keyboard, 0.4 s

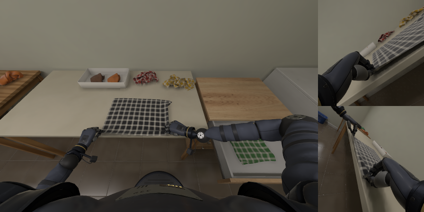R 59 644 288, -37 90 22, -79 -43 44, 0, tips 16 48 121, 20 59 126, 4 55 124, -13 52 122, -28 54 109. L -377 645 289, 7 81 58, -10 58 -81, 0, tips 15 -47 123, 22 -53 126, 4 -44 123, -13 -47 121, -28 -49 109. Base. Head 0 52. Camera 1470, 0 79 62, 100 0 0

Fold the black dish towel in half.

R> s1 L> f1 s2
